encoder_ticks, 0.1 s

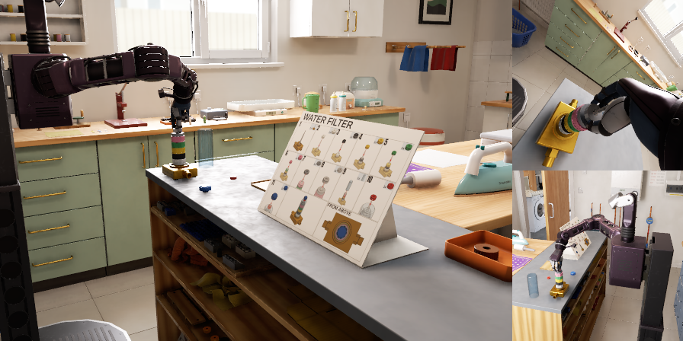R joints 104 51 -111 109 116 -46 -35, 454 -96 168, 0 -1 -100, 16 99 -1, 24, tips 11 20 104, 20 56 106, 5 56 105, -8 34 52, -17 33 47. Torso joints 724. Base. Camera -122 -1652 419, 48 84 -24, 87 -50 -1
3235,2626,787,3283,3366,1521,1647,24,11,20,104,20,56,106,5,56,105,-8,34,52,-17,33,47,724,0,0,2048

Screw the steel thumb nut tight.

3335,2632,664,3393,3111,1642,2105,9,15,35,100,18,46,103,5,49,102,-8,34,51,-17,33,45,724,0,0,2048
